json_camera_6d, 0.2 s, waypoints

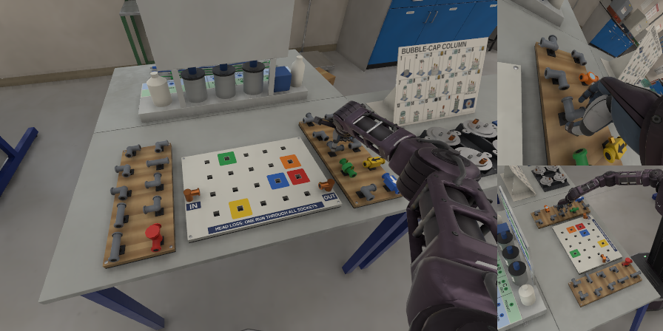R 300 -73 775, 0 68 73, 51 -63 58, 28, tips 13 12 104, 12 67 105, 5 37 62, -8 34 56, -18 33 50. Base. Head -15 47. Camera 567, 0 -68 -74
{"arm": {"position": [0.300, -0.073, 0.775], "rotation": [-0.859, -0.375, 0.348, 0.511, -0.631, 0.584], "gripper": 0.028, "thumb": [0.013, 0.012, 0.104], "index": [0.012, 0.067, 0.105], "middle": [0.005, 0.037, 0.062], "ring": [-0.008, 0.034, 0.056], "little": [-0.018, 0.033, 0.050]}, "base": [0.000, 0.000, 0.000], "head": [-0.257, 0.826]}

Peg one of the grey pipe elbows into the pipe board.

{"arm": {"position": [0.300, -0.064, 0.784], "rotation": [-0.859, -0.375, 0.348, 0.512, -0.631, 0.583], "gripper": 0.022, "thumb": [0.013, 0.016, 0.104], "index": [0.012, 0.062, 0.105], "middle": [0.005, 0.037, 0.063], "ring": [-0.009, 0.034, 0.055], "little": [-0.018, 0.032, 0.050]}, "base": [0.000, 0.000, 0.000], "head": [-0.257, 0.826]}
